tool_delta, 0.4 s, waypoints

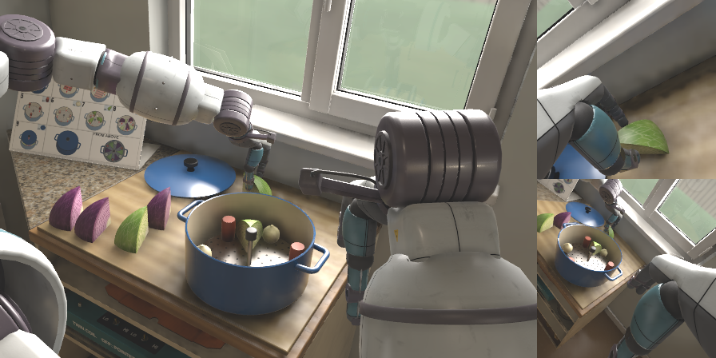R 143 377 462, 0 100 1, 11 -1 99, 119, tips 21 -14 152, 30 130 154, 6 130 154. L 12 596 1088, -1 100 0, -37 0 -93, 26, tips 21 -26 153, 22 -90 155, 9 -54 93. Base. Camera 672, 4 48 88, 100 -9 0

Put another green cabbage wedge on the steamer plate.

R500500500t500500500i500500500m500500500 L500500501500500500491t500493500i501508500m500500500 B500500500
